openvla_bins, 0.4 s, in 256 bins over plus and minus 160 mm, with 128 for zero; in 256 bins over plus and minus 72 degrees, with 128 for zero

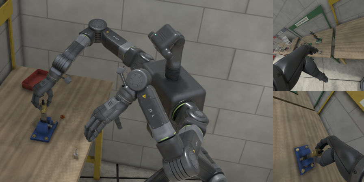R -437 68 1938, -9 81 58, -83 26 -49, 24, tips 14 26 124, 24 66 126, 6 65 126, -10 42 56, -22 41 51. L -110 132 1390, -9 81 58, 90 -19 40, 96, tips 15 12 123, 21 -106 124, 4 -106 125, -13 -107 122, -28 -104 102. Base. Camera 1381, 10 -81 -58

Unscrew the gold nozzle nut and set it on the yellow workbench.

128 128 128 121 190 172 73 129 127 128 128 130 128 128 129 128 128 128 128 128 128 128 129 128 128 128 128 128 255 128 128 128 128 128 128 128 128 128 128 128 128 128 128 128 128 128 128
